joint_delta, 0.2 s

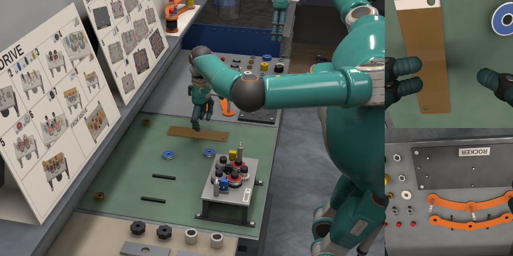R joints 81 92 -38 126 -64 105 150, 321 -296 253, 0 0 -100, -1 100 0, 126, tips 0 -75 146, 12 74 147, -12 74 147. L joints 91 44 -74 84 -90 87 142, 517 106 63, -1 0 -100, 12 99 -1, 53, tips 0 37 135, 12 -33 132, -12 -33 133. Torso joints 474. Base. Camera 216 1522 919, 20 -83 -52, -97 -23 0

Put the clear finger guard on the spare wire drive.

R500500500500501499500500 L492431485417475475548497t500498501i500502500m500502500 B500500500
